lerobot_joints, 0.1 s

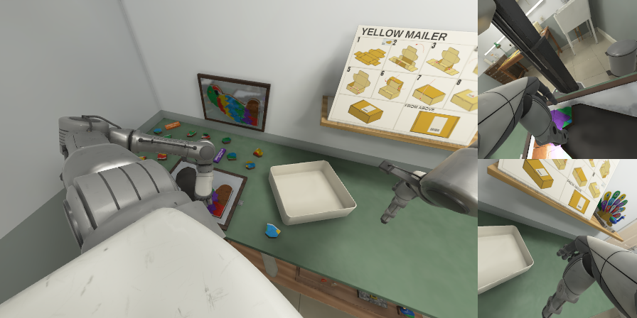R joints 79 41 -64 113 -127 93 -97, 562 -24 305, 0 0 -100, 100 0 0, 104, tips 9 -10 133, 25 112 135, 7 113 135, -11 113 131. L joints -22 76 -12 126 97 -79 -106, 229 441 54, 0 0 -100, 63 77 0, 38, tips 13 -16 134, 15 -92 136, 7 -47 80, -11 -43 71. Torso joints 821. Base. Head 50 47. Camera 106 63 719, 44 52 -73, 77 -64 0
{"right_j1.pos": 79.0, "right_j2.pos": 41.3, "right_j3.pos": -63.9, "right_j4.pos": 112.6, "right_j5.pos": -127.1, "right_j6.pos": 92.9, "right_j7.pos": -97.0, "right_grip.pos": 100, "right_thumb_x.pos": 8.8, "right_thumb_y.pos": -10.0, "right_thumb_z.pos": 133.1, "right_index_x.pos": 24.9, "right_index_y.pos": 112.2, "right_index_z.pos": 134.9, "right_middle_x.pos": 6.5, "right_middle_y.pos": 112.7, "right_middle_z.pos": 135.3, "right_ring_x.pos": -11.4, "right_ring_y.pos": 113.1, "right_ring_z.pos": 131.3, "left_j1.pos": -21.7, "left_j2.pos": 76.2, "left_j3.pos": -11.8, "left_j4.pos": 125.9, "left_j5.pos": 97.1, "left_j6.pos": -79.1, "left_j7.pos": -105.7, "left_grip.pos": 36, "left_thumb_x.pos": 12.8, "left_thumb_y.pos": -15.6, "left_thumb_z.pos": 133.9, "left_index_x.pos": 15.5, "left_index_y.pos": -91.9, "left_index_z.pos": 135.7, "left_middle_x.pos": 7.1, "left_middle_y.pos": -46.7, "left_middle_z.pos": 79.5, "left_ring_x.pos": -10.7, "left_ring_y.pos": -43.4, "left_ring_z.pos": 70.5, "t1.pos": 821.0, "forward.pos": 0.0, "left.pos": 0.0, "turn_left.pos": 0.0, "pan.pos": 50.0, "tilt.pos": 47.0}

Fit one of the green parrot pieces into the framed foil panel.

{"right_j1.pos": 79.0, "right_j2.pos": 41.2, "right_j3.pos": -63.9, "right_j4.pos": 112.5, "right_j5.pos": -127.1, "right_j6.pos": 93.0, "right_j7.pos": -97.0, "right_grip.pos": 100, "right_thumb_x.pos": 8.8, "right_thumb_y.pos": -9.9, "right_thumb_z.pos": 133.1, "right_index_x.pos": 24.9, "right_index_y.pos": 112.2, "right_index_z.pos": 134.9, "right_middle_x.pos": 6.5, "right_middle_y.pos": 112.7, "right_middle_z.pos": 135.4, "right_ring_x.pos": -11.4, "right_ring_y.pos": 113.0, "right_ring_z.pos": 131.4, "left_j1.pos": -24.7, "left_j2.pos": 76.9, "left_j3.pos": -4.6, "left_j4.pos": 121.4, "left_j5.pos": 103.5, "left_j6.pos": -75.3, "left_j7.pos": -100.9, "left_grip.pos": 33, "left_thumb_x.pos": 12.4, "left_thumb_y.pos": -15.1, "left_thumb_z.pos": 133.9, "left_index_x.pos": 16.5, "left_index_y.pos": -85.9, "left_index_z.pos": 135.7, "left_middle_x.pos": 7.1, "left_middle_y.pos": -47.5, "left_middle_z.pos": 79.1, "left_ring_x.pos": -10.6, "left_ring_y.pos": -43.1, "left_ring_z.pos": 71.1, "t1.pos": 820.8, "forward.pos": -0.1, "left.pos": -0.1, "turn_left.pos": 0.0, "pan.pos": 49.9, "tilt.pos": 47.0}
